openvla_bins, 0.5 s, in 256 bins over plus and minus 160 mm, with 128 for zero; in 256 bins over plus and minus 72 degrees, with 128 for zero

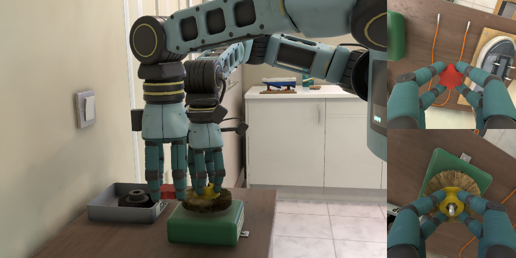R 26 114 873, 4 98 20, 22 18 -96, 15, tips 19 -15 130, 19 16 130, -19 17 131, -19 -15 130. L -37 90 645, 4 98 20, -2 20 -98, 15, tips 19 14 130, 19 -17 130, -19 -15 130, -19 14 131. Base. Camera 394, -4 -98 -20

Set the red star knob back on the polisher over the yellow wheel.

128 125 127 128 128 128 52 129 115 131 127 145 134 127 146 134 127 113 133 128 128 128 128 128 128 0 128 128 128 128 128 128 128 128 128 128 128 127 128 128 128
